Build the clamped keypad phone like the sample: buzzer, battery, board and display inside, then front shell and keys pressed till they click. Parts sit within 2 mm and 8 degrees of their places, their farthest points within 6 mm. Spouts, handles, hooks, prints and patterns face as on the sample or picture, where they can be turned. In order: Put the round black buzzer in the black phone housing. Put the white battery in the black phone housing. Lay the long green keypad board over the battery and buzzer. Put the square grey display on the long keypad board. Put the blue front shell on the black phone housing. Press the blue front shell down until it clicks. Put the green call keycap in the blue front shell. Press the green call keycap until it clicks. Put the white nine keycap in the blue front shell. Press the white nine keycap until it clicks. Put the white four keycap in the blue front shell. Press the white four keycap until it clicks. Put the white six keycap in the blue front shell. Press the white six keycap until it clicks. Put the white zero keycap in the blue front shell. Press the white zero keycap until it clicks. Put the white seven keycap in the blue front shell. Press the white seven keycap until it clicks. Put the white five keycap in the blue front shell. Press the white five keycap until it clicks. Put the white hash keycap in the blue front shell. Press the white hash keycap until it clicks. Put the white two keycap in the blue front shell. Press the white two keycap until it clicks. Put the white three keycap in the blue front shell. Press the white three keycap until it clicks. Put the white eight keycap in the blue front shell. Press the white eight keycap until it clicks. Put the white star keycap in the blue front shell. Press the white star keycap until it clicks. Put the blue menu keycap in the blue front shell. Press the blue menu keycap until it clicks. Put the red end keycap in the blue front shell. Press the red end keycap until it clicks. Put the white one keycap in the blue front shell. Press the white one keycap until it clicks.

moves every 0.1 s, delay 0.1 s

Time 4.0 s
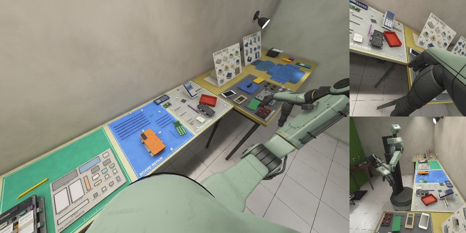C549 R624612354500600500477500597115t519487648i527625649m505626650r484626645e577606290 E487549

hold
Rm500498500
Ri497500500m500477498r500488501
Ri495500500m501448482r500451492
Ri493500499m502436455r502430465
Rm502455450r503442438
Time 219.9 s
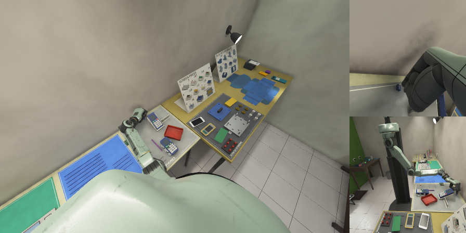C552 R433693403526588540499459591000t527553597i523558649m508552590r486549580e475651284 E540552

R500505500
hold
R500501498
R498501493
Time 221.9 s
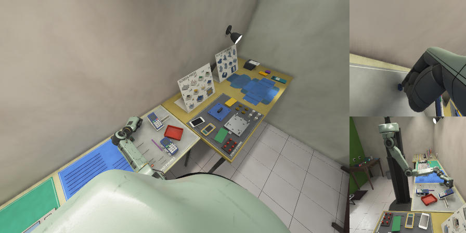C552 R427694383522591535499465594000t527553597i523557649m508552590r486549580e478656273 E540552

R502496502486497508500
R502497502486497508500
R502497502486497508500
R502496503486497509500
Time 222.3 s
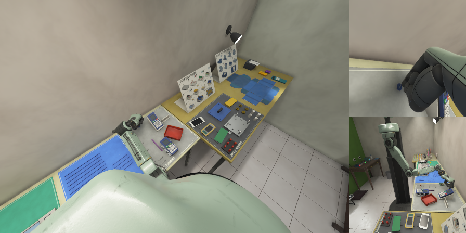C552 R427693383509598515497485599000t527553597i523557649m508552590r486549580e479655278 E540552

R503497502487497508500
R502498501492498505500
hold
hold
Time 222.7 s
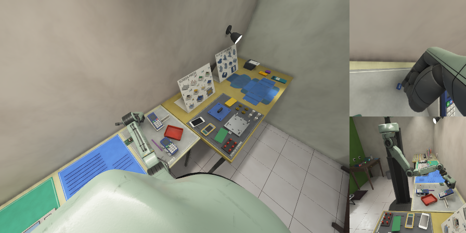C552 R427691383500600500495500600000t527553597i523557649m508552590r486549580e480653283 E540552

R500498500
R500496500
hold
R500499500
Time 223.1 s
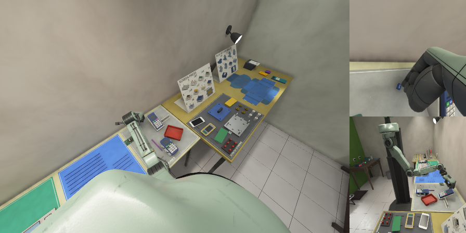C552 R427691383500600500495500600000t527553597i523557649m508552590r486549580e480653283 E540552

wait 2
Rt500500502i499504501
Rt499498521i497520505
Rt496478545i496544504
Rt494451548i497556499
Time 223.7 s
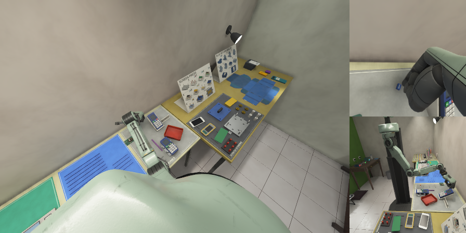C552 R427690383500600500495500600000t526553610i521571652m508552590r486549580e480653283 E540552

Rt494439528i499547495
Rt497457507
Rt499479498
Rt500493498
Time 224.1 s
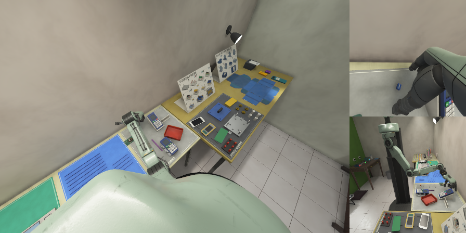C552 R427690383500600500495500600077t520491649i519623649m508552590r486549580e480653283 E540552

hold
R501501500500499500500t499504501i500496501
R501503499500496500500t499509501i500492501
R501503498500493500500t500512501i500491501
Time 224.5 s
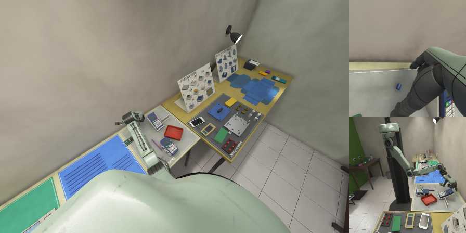C552 R427691383500600500493500600077t519490648i519620650m508552590r486549580e480653283 E540552

R502502498500491500500t500511500i500493499
R502500499500490500500t500510500
R502500499500489500500t500510500i500499498
R502500498500488500500t500509497i500497499
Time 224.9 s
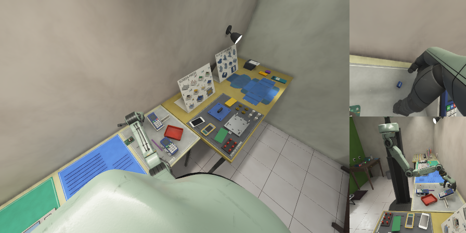C552 R428691382500600500479500598057t519505649i519609650m508552590r486549580e483654282 E540552

R503500498500487500500t500510491i500493500
R502500498500486500500t501510485i500490495
R502501498500485501500t502508485i501489489
R502501499500484501500t502506489i502490485
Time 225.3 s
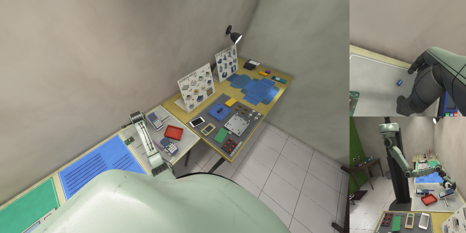C552 R429692381500600500459500591038t520519637i520599647m508552590r486549580e485655282 E540552

R501501499500484500500t501507494i502492486
R501501500500484500500t501508497i502492491
R501501499500483500500t500510499i501491496
R501501500500483500500t500507500i501490499
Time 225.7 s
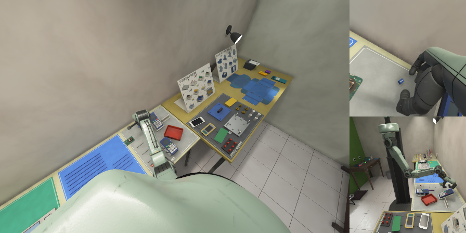C552 R429692381500600501438500578023t522528629i522587631m508552590r486549580e487654285 E540552

R500501501499483500500i501490500
R500501502500483500500t500503500i500495500
R500502502500483501500t500505500i500495500
R499501502499484501500t500497499i500498499m500500499
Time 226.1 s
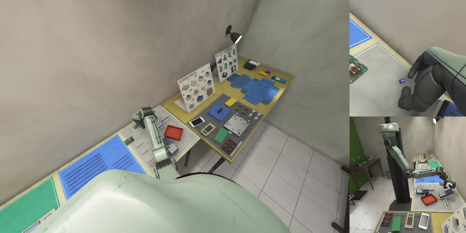C552 R429693381500600501419500559011t522534629i523577630m508552590r486549580e488652290 E540552

R499501503500484500500t501499499i501495499m500500497r500500497
R499502503500484500500t500499500i500498500m500501500r500499500
R498502503500484500500t500503501m500500501r500500501
R498501503500485500500t500504501
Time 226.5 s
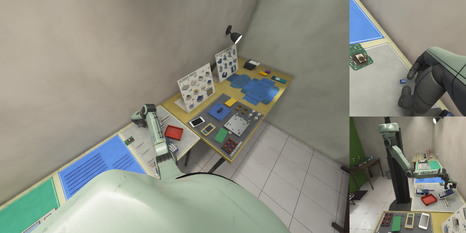C552 R429694383500600500407500537009t522535629i524573630m508552588r486548579e487647297 E540552

R498502503500486500500t500501500i500499500
R498502503500487500500t500502498i500497499m500500498r500500498
R498501503499488500500t500502499i500501500m500500501r501500500
R498502504499488500500t500501500i500499500m500500501
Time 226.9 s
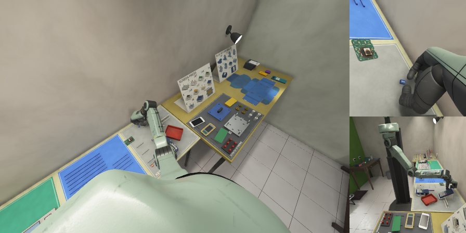C552 R428695384500600500401500516006t522537628i524572630m508552588r486549579e486642304 E540552

R498502503500489500500t500501501i500501501r500500501
R499501502500491500500
R499500502500493500500i500501500
R499500502500495500500
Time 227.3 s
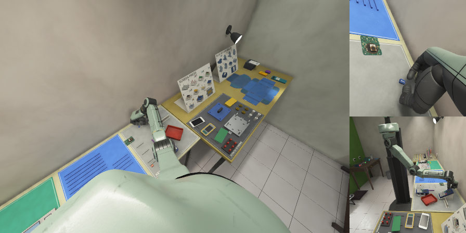C552 R427695385500600500400500500005t522539629i524573631m508552589r487549580e484636309 E540552

hold
hold
hold
hold
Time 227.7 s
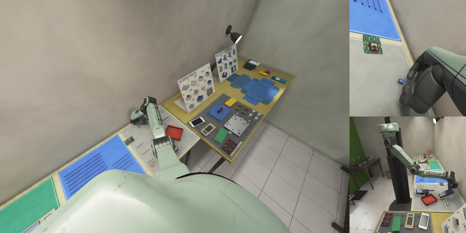C552 R427695386500600500400500497005t522539629i524574631m508552590r487549580e484635310 E540552

R499503497
R497506495
R496507495
R496505496
R498505497
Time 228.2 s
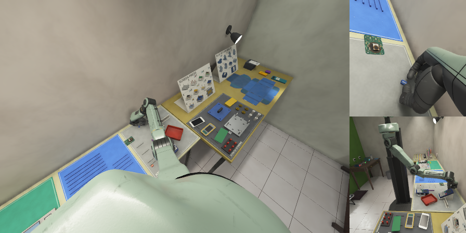C552 R425698384500600500400500497005t522539629i524574631m508552590r487549580e484637309 E540552

R499505499
hold
R500500500
Rt500502500i500498500
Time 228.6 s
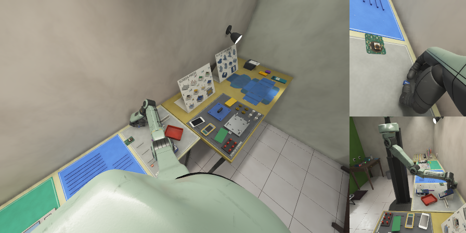C552 R425699383500600500400500497005t522539629i524574631m508552590r487549580e484637308 E540552

Rt500502499i500498499m500500499
Rt500503499i500497499m500500497r500500497
R500501500t500502500i500498500m500501500r500499500
Rt500503501i501496501r500500501
Rt500503501i501496501m500500502
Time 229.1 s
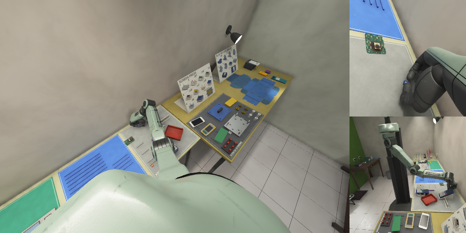C552 R425700383500600500400500497000t523543629i525570631m508553589r487548580e484637308 E540552

Rt500504500i501495500m500500501
Rt500504500i500495500
Rt500501499i500498499
Rt500503497i500496497m500500497r500500497
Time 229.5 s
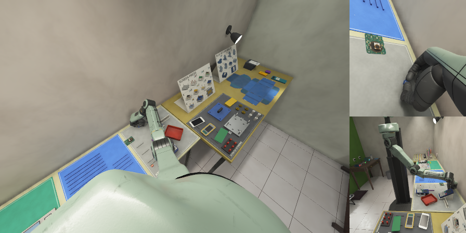C552 R425699383500600500400500497000t522544630i525568632m508552590r487549580e484637308 E540552

Rt501504496m500500496r500500496
Rt501505497i501495497
R500499500m500500496r500500497
R500495500m500500496r500500497
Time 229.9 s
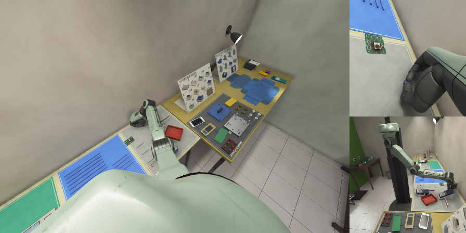C552 R425700383500600500400500497000t522543629i525568631m508553585r487549576e484637308 E540552

R501492499m500500496r500500497
R506491495500502500500m500500496r500501497
R512490492500505500500m500500496r500501497
R520490487500508500500
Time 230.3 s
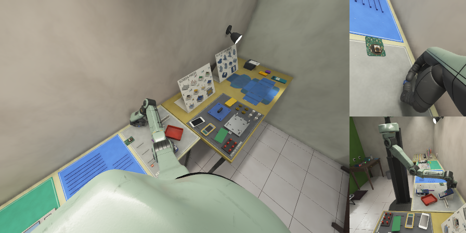C552 R428696381500600500400500501000t522543629i525568631m508553580r487549572e486641305 E540552

R526489482500511500500m500501497r500501497
R530491478500513500500
R533493477499514500500
R536495475499515500500m500501499r500501498
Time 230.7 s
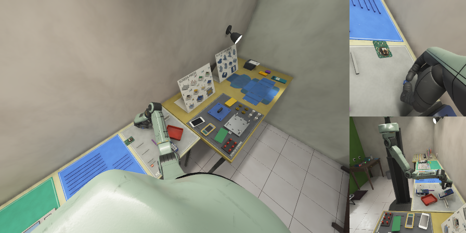C552 R440691373500600501402500520000t522543629i525568631m508554577r487550569e494652291 E540552

R539494472499517500500
R542493471499518499500
R544493470499518499500
R545493469499519500500
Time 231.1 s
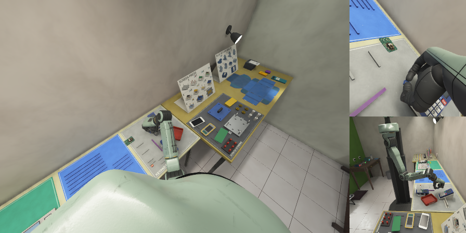C552 R458688360500600501411499545000t522543629i525568631m508555576r486551567e502661272 E540552

R545493469499519500500
R544494469499519499500
R542495471499518499500
R538498474499516499500
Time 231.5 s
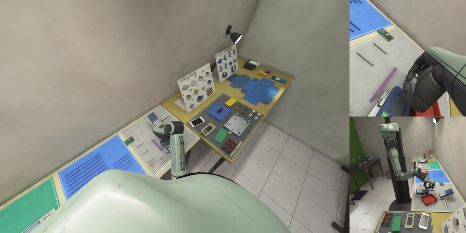C552 R477685347499600501427499569000t522543629i525568631m508555576r486551567e507665252 E540552

R531505479499513499500
R522509484499510499500
R514510490499506499500
R507507496500503499500
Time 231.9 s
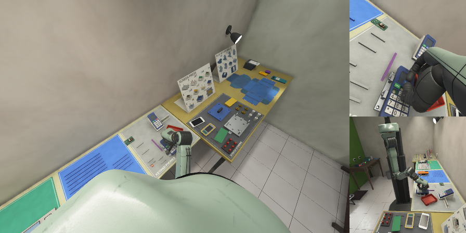C552 R488688340499600500439500579000t522543629i525568631m508555576r486551567e507666241 E540552

R503504498
R501501500
hold
hold
R500501500
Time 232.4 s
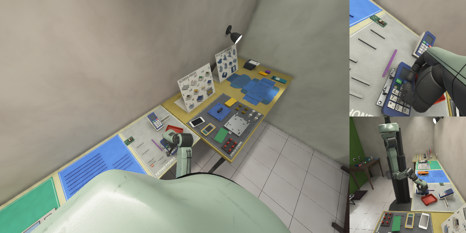C552 R489689339500600500440500580000t522543629i525568631m508555576r486551567e507666240 E540552

R500503499
R500504499
R500503500
R500503500
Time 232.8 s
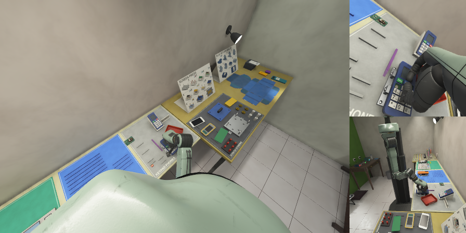C552 R489690339500600500439500580000t522543629i525568631m508555576r486551567e507666239 E540552

R500503500
R500502500
hold
hold
Rt500502499i500497498
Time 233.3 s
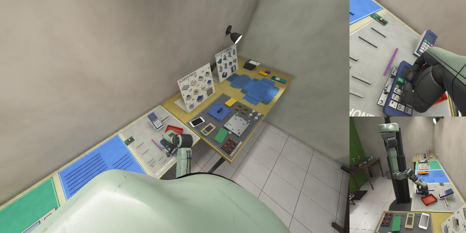C552 R489691339500600500439500580000t522543629i525568631m508555576r486551567e507666239 E540552

Rt500499500i500499500
Ri500501500
Rt500499500
Rt500498500i500502500
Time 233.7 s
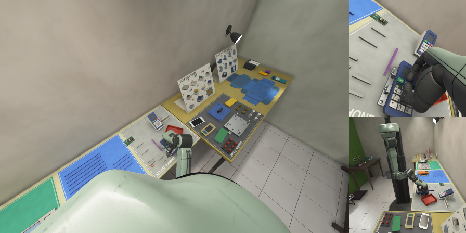C552 R489691339500600500439500580000t522543628i525568631m508555576r486551567e507666239 E540552

Ri500502500
Rt500496500i500503500
Rt500496500
Rt500497500
Rt500499500
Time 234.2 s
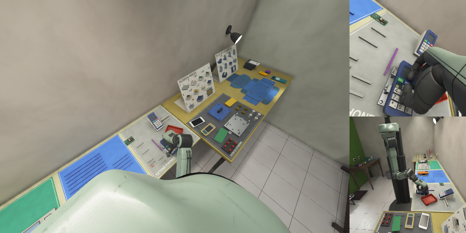C552 R489691339500600500439500580006t522538628i525572631m508555576r486551567e507666239 E540552

R500499500501500501500t500501500
R500496500502500502500
R498496503504500503500i499501500m500499505r500498504
R495498507506500504500t500501501m500498509r500497507
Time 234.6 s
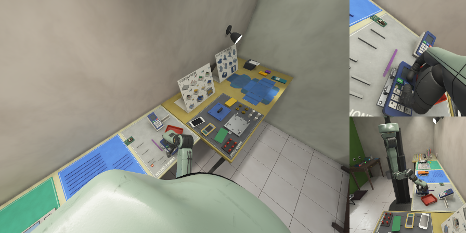C552 R488690341497600505440494580005t522539628i524572631m508554579r487550569e507666237 E540552

R494501507506500504500m500498509r500498509
R497505504m500499507r500499507
R499512501501500501500r500500505
R500520499m500500503
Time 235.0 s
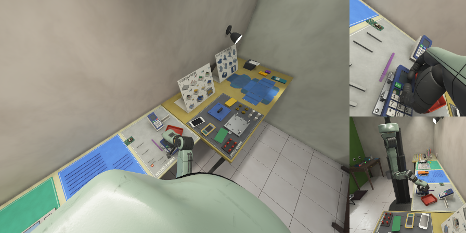C552 R486691343494599509440489579002t522541627i524573631m508552587r487548578e506666236 E540552

R500522499
R499521501
Rt500496506
Rt500495507
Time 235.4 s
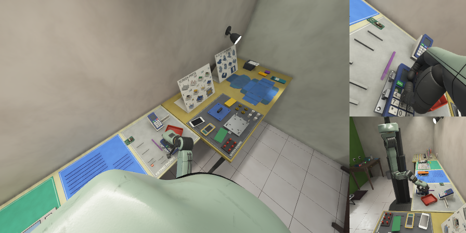C552 R487692343495599508440490579000t522543624i524573631m508552589r487548579e506666237 E540552

R499520501
R499517501t501494508
R499512501t501493509
R500503501t501492510
R502492501t500491510
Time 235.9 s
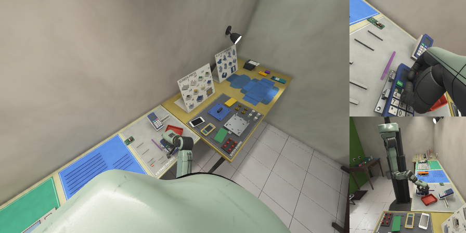C552 R487691343494600508440490579000t522543626i524573631m508552589r487548579e506666237 E540552

R512483499t500491508
R530479497
R544482496t500503496
R551489495t500505494r500500501
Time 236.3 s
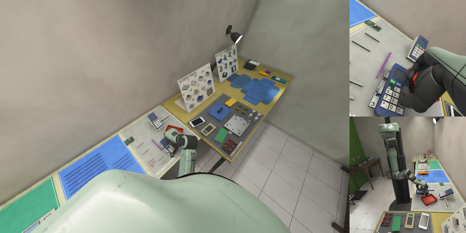C552 R496684341493599509440489579009t523534635i524573631m508552589r487548579e507666239 E540552

R554493496m500501501
R555493496
R555493495
R556494495
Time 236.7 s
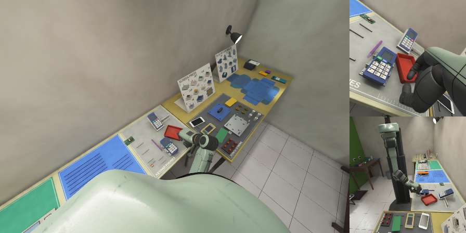C552 R519680339493599510440488579004t523539629i524573631m508553590r487548580e510666246 E540552

R554494495
R551494495
R545498496
R537505497
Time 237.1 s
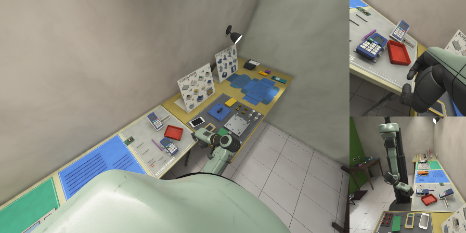C552 R542678337493599510440488579004t523539629i524573631m508553590r487548580e519664254 E540552

R527508498
R517507498
R509504499
hold
